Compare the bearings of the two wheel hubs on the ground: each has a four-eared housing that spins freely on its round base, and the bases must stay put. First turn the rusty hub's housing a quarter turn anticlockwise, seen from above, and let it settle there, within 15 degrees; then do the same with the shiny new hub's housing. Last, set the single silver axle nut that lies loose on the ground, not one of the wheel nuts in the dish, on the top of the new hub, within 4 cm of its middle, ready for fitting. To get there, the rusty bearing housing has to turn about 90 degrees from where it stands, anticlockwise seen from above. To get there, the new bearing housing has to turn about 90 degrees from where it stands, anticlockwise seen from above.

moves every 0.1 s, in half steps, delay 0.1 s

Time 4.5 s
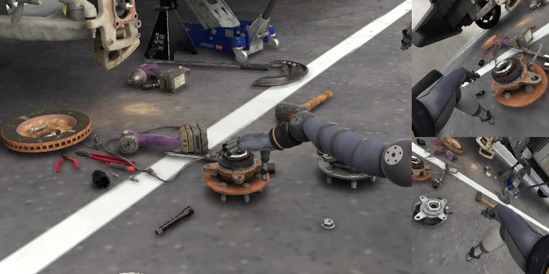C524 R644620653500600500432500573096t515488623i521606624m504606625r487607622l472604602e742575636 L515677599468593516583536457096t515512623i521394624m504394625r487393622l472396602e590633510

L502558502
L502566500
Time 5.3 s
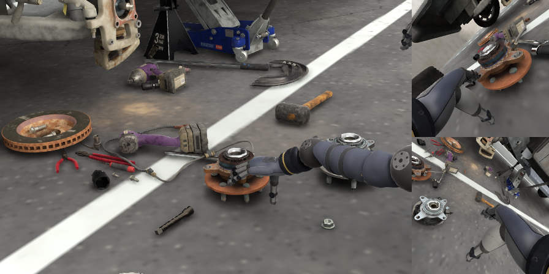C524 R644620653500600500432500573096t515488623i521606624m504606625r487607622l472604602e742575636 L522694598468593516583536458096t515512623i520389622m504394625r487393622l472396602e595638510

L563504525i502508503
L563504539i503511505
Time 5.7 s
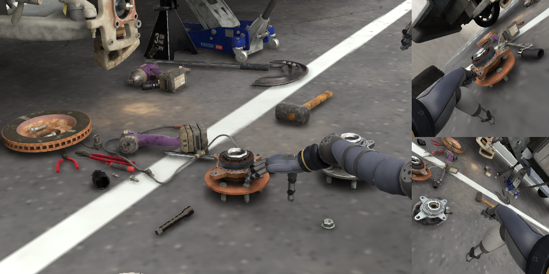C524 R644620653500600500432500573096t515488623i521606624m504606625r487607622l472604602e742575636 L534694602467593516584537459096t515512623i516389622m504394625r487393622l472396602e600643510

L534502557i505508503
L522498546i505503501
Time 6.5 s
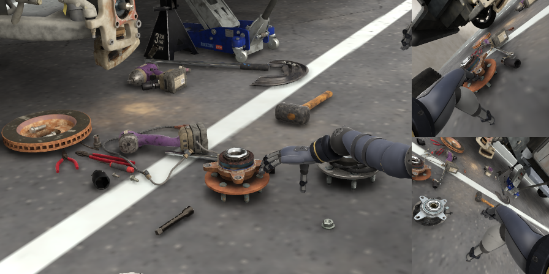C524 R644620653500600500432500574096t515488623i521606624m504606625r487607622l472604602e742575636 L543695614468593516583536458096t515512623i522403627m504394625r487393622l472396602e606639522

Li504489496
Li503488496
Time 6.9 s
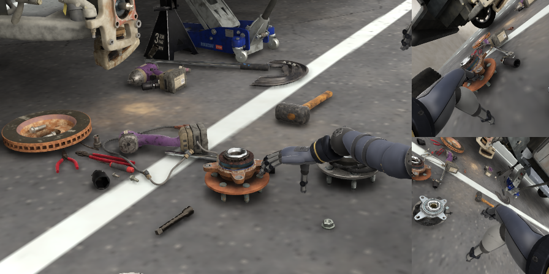C524 R644620653500600500432500573096t515488623i521606624m504606625r487607622l472604602e742575636 L543695614469594516584535458096t515512623i523400626m504394625r487393622l472396602e606639522

L501490494i501487495
L502486484i501487495
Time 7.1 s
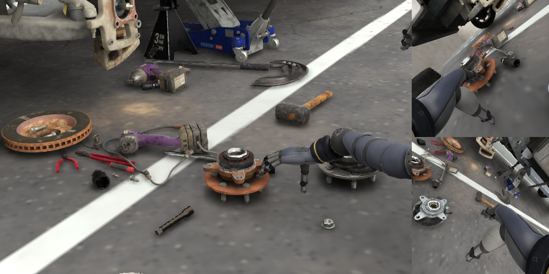C524 R644620653500600500432500573096t515488623i521606624m504606625r487607622l472604602e742575636 L543695614469594516583535458096t515512623i523398625m504394625r487393622l472396602e606639522

L502478488e486510472
L501470494i499498499e484502482
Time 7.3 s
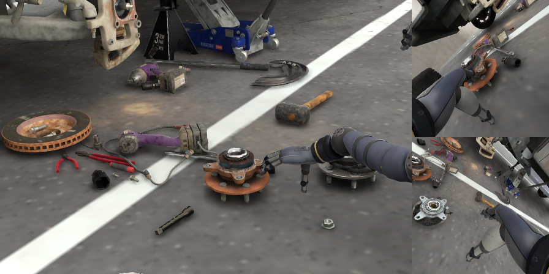C524 R644620653500600500432500573096t515488623i521606624m504606625r487607622l472604602e742575636 L543694612468593516583536457096t515512623i524389622m504394625r487393622l472396602e605641519

L500454500i498506502
L503442505502504502500i497507503
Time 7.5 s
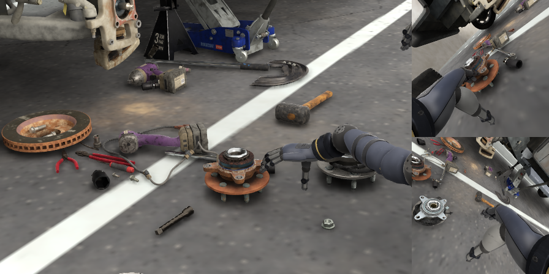C524 R644620653500600500432500573096t515488623i521606624m504606625r487607622l472604602e742575636 L543691612468593516583536457096t515512623i524386621m504394625r487393622l472396602e603641517

L517438525505514505500i498505502
L532444545507522507500
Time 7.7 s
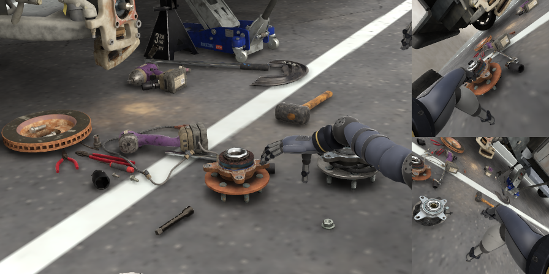C524 R644620653500600500432500573096t515488623i521606624m504606625r487607622l472604602e742575636 L544684612468593517582537456096t515512623i522394624m504394625r487393622l472396602e602641515

L546448563509528509500
L554452576510530512500
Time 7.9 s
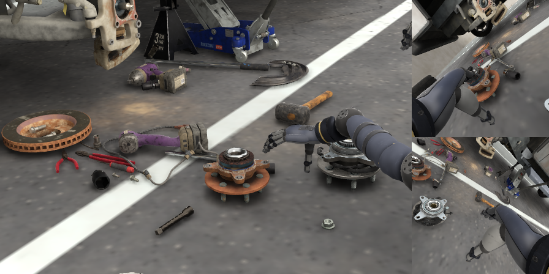C524 R644620653500600500432500573096t515488623i521606624m504606625r487607622l472604602e742575636 L547678617467592522578540451096t515512623i521394624m504394625r487393622l472396602e602641515

L557456581510532514500
L557460581510532514500e506480531
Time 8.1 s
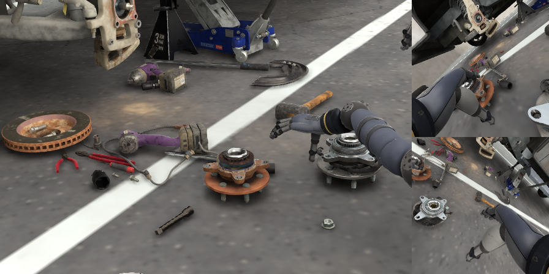C524 R644620653500600500432500573096t515488623i521606624m504606625r487607622l472604602e742575636 L553673625466589529570545444096t515512623i521394624m504394625r487393622l472396602e602640518

L554466576510530512500e505478533
L549470568511526510500e510480532
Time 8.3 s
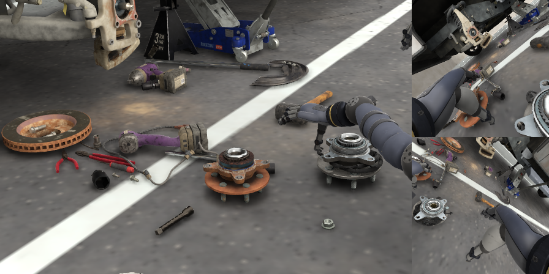C524 R644620653500600500432500573096t515488623i521606624m504606625r487607622l472604602e742575636 L559668634465586537560551438096t515512623i521394624m504394625r487393622l472396602e603638522

L535480549507520507500
L522486529506512503500
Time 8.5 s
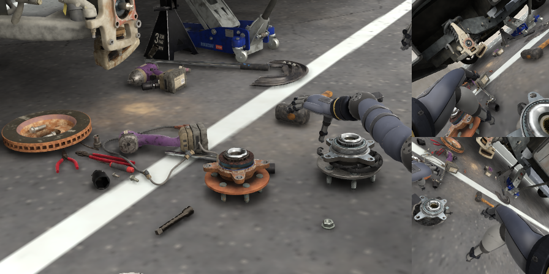C524 R644620653500600500432500573096t515488623i521606624m504606625r487607622l472604602e742575636 L565665642466583543552555434096t515512623i521394624m504394625r487393622l472396602e604636525

L510494514502506500500
hold
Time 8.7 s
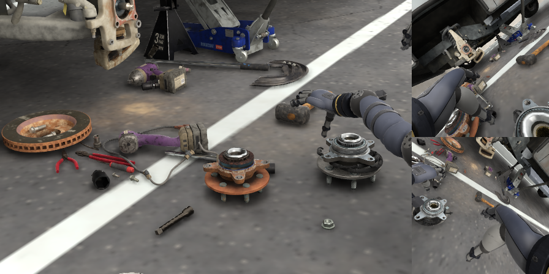C524 R644620653500600500432500573096t515488623i521606624m504606625r487607622l472604602e742575636 L567663646467582547547557433096t515512623i521394624m504394625r487393622l472396602e605634527

hold
hold
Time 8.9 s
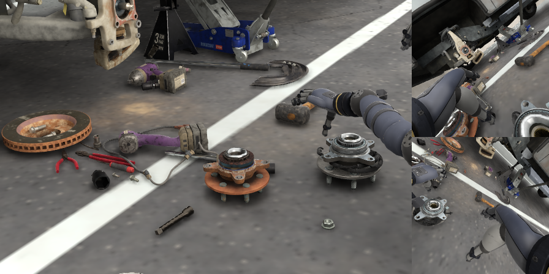C524 R644620653500600500432500573096t515488623i521606624m504606625r487607622l472604602e742575636 L568663647467582547547557432096t515512623i521394624m504394625r487393622l472396602e605634528

L500508500
L498520500
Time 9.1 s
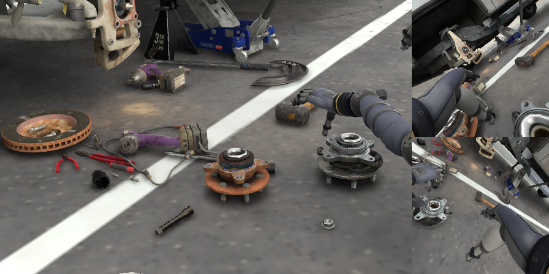C524 R644620653500600500432500573096t515488623i521606624m504606625r487607622l472604602e742575636 L568663647467582547547557432096t515512623i521394624m504394625r487393622l472396602e605634527

L498540502
L496554501
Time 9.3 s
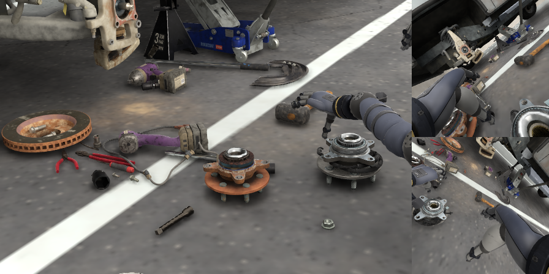C524 R644620653500600500432500573096t515488623i521606624m504606625r487607622l472604602e742575636 L567666647467582547547557432096t515512623i521394624m504394625r487393622l472396602e606634528

L500562500e516500512
L501560494e507496509
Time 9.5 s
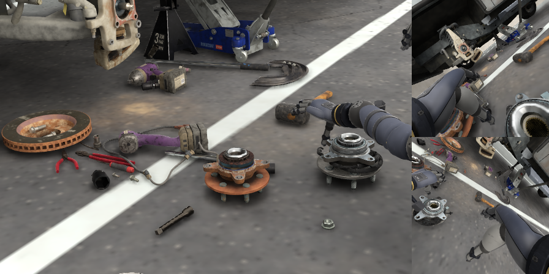C524 R644620653500600500432500573096t515488623i521606624m504606625r487607622l472604602e742575636 L567673647468582547547557432096t515512623i521394624m504394625r487393622l472396602e608635529

L505540478e490510482
L512518461502500500500e478528453
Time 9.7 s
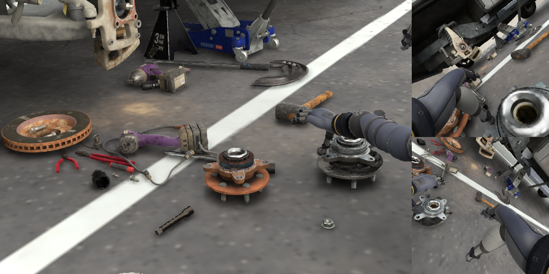C524 R644620653500600500432500573096t515488623i521606624m504606625r487607622l472604602e742575636 L567679646468582547547557432096t515512623i521394624m504394625r487393622l472396602e609634530

L523508451
L534506448t499506498
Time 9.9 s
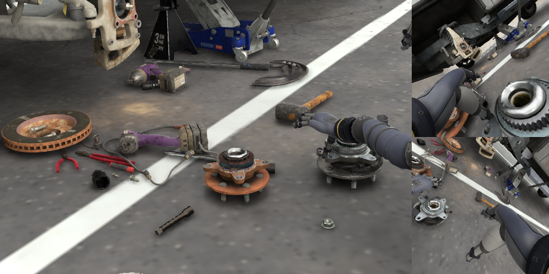C524 R644620653500600500432500573096t515488623i521606624m504606625r487607622l472604602e742575636 L569680641467582548547558433096t515507625i521394624m504394625r487393622l472396602e607637526

L543504452t500507498
L548502458t501508497
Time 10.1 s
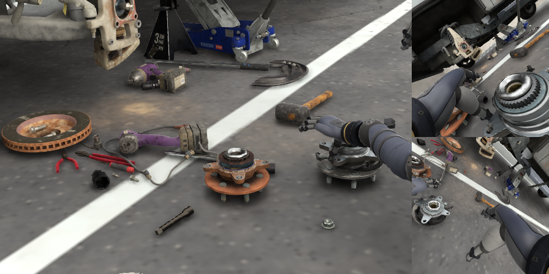C524 R644620653500600500432500573096t515488623i521606624m504606625r487607622l472604602e742575636 L573680636467582547547558433096t514508624i521394624m504394625r487393622l472396602e605641519

L555502469t502508497
L559502480t502507498e511520477
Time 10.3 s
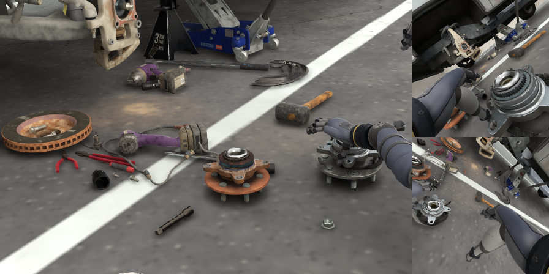C524 R644620653500600500432500573096t515488623i521606624m504606625r487607622l472604602e742575636 L578680632467582547547558433096t513511623i521394624m504394625r487393622l472396602e605645513

L562500491
L557498498t503504499
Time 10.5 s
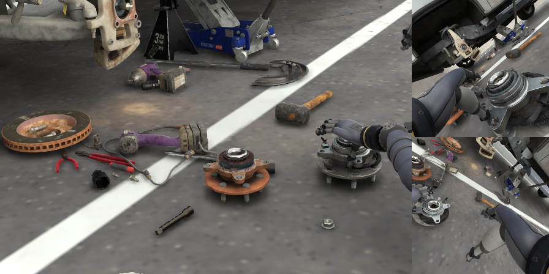C524 R644620653500600500432500573096t515488623i521606624m504606625r487607622l472604602e742575636 L584680630467582547547558433096t513513622i521394624m504394625r487393622l472396602e607647510

L546498504t504503499
L527500506t505502500
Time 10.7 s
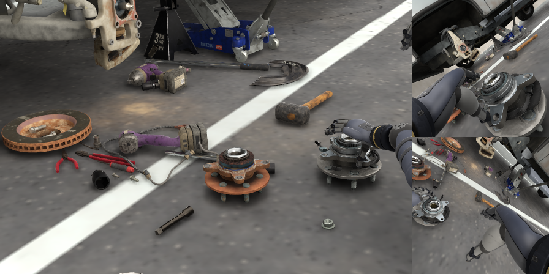C524 R644620653500600500432500573096t515488623i521606624m504606625r487607622l472604602e742575636 L590680630467582547547558433096t513515622i521394624m504394625r487393622l472396602e609649510

L514500504
Lt504500500
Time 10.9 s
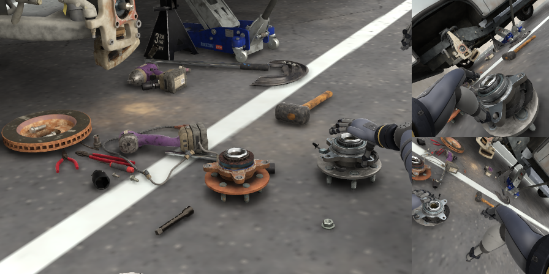C524 R644620653500600500432500573096t515488623i521606624m504606625r487607622l472604602e742575636 L592680630467582547546558433096t514515622i521394624m504394625r487393622l472396602e610649510

Lt504499500
Lt504499501
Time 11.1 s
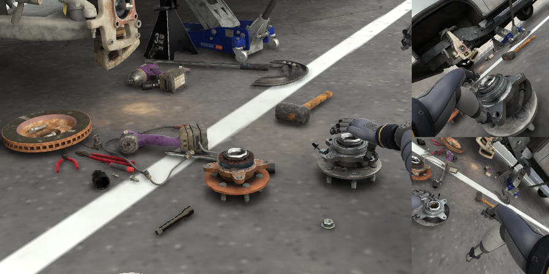C524 R644620653500600500432500573096t515488623i521606624m504606625r487607622l472604602e742575636 L593680630467582547546557433096t515515622i521394624m504394625r487393622l472396602e611650510

L500496500t502489502i500504501m500504500r500504500l500503502
L502486500t500480502i500512501m500512500r500512500l500509505
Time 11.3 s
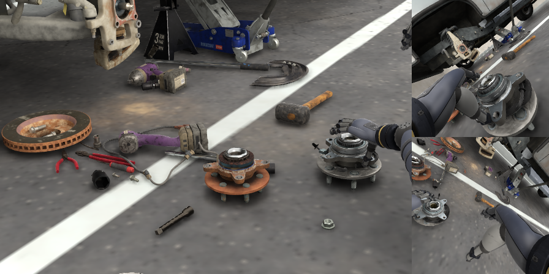C524 R644620653500600500432500573096t515488623i521606624m504606625r487607622l472604602e742575636 L592681630468582547546557433096t515515622i521394624m504394625r487393622l472396602e611650510

L500474498t500481502i500512501m500512500r500512500
L492464489494502497500t501485501i500512500m500512500r500512500l500509504
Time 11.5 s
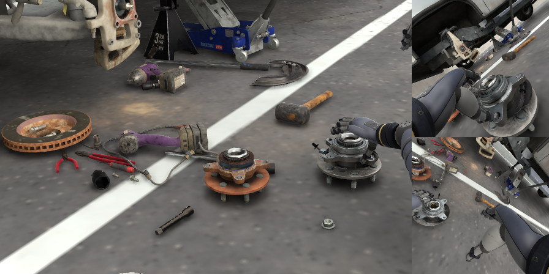C524 R644620653500600500432500573096t515488623i521606624m504606625r487607622l472604602e742575636 L593679630468582547546557433086t513502624i521403626m504401625r488401622l472401605e610649510

L482464471489504494500t501486500i500512500m500512500r500512500l501510503
L470484443483508492500t500488500i500512500m500512500r500512500l501509502e440480453
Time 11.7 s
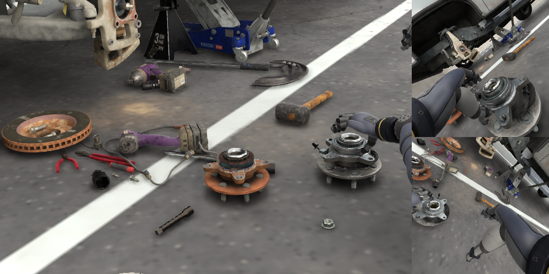C524 R644620653500600500432500573096t515488623i521606624m504606625r487607622l472604602e742575636 L592675628469584545546555431070t515494624i521409625m504408625r488408622l472406607e608649510

L459508419477512489500t500493500i500512500m500512500r500512500l500508501e429474433
L452524408474512486500t500496500i500505500m500505500r500505500l500506500e430470425
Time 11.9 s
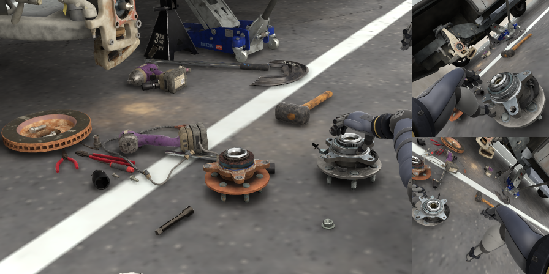C524 R644620653500600500432500573096t515488623i521606624m504606625r487607622l472604602e742575636 L588674621473588540546548425054t515486624i521417625m504416625r488416622l473413609e602647505

L454532409474512486500i500504500m500505500r500505500l500505500e436466426
L454538409474514486500t501493499i500504499m500502499l500504500
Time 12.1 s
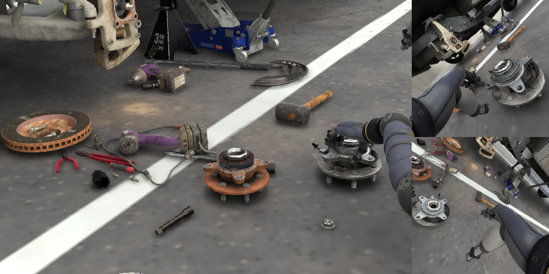C524 R644620653500600500432500573096t515488623i521606624m504606625r487607622l472604602e742575636 L583677611480592533545538419049t515484624i521421625m504420625r488420622l473417609e595644497

L454540411474514486500t500499500i500502500m500503500
L454544411474514486500t500492499i500505499m500503499
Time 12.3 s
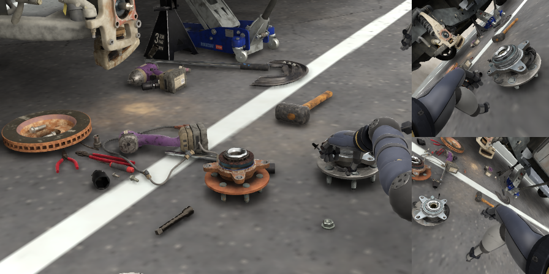C524 R644620653500600500432500573096t515488623i521606624m504606625r487607622l472604602e742575636 L578682601486596524542528414043t515481624i521424625m504422625r488422622l473419609e588640489

L456544413474512486500t500503501i500499501m500501501
L459542419474512486500
